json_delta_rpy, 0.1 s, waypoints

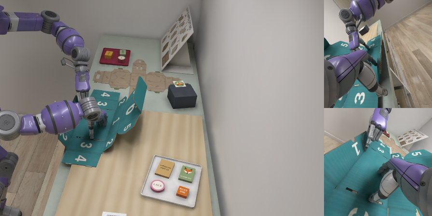R 578 -67 35, 1 1 -100, 15 99 1, 76, tips 15 2 125, 20 94 125, 4 91 125, -12 95 122. L 476 103 52, 0 -7 -100, -30 95 -7, 55, tips 15 1 124, 15 -95 125, 6 -43 75, -10 -41 66. Base. Camera 794 -1258 1038, 4 81 -58, 99 3 10

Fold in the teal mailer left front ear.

{"right": {"position": {"x": -1.2, "y": -2.0, "z": -15.5}, "rotation": {"roll": -0.5, "pitch": 0.9, "yaw": -0.2}, "grip": 0.63, "thumb": {"thumb_x": 0.2, "thumb_y": 7.9, "thumb_z": 0.1}, "index": {"index_x": 0.2, "index_y": 0.8, "index_z": 1.0}, "middle": {"middle_x": -1.0, "middle_y": 1.0, "middle_z": 2.0}, "ring": {"ring_x": 0.0, "ring_y": 0.2, "ring_z": 0.0}}, "left": {"position": {"x": 25.1, "y": 19.1, "z": 15.0}, "rotation": {"roll": -0.1, "pitch": 0.0, "yaw": 0.0}, "thumb": {"thumb_x": 0.0, "thumb_y": 0.1, "thumb_z": 0.0}, "index": {"index_x": 0.6, "index_y": -0.4, "index_z": 0.0}, "middle": {"middle_x": 0.0, "middle_y": 0.0, "middle_z": 0.1}, "ring": {"ring_x": 0.0, "ring_y": 0.4, "ring_z": 0.5}}, "base": {"forward": 0.2, "left": 0.5, "turn_left": 0.0}}
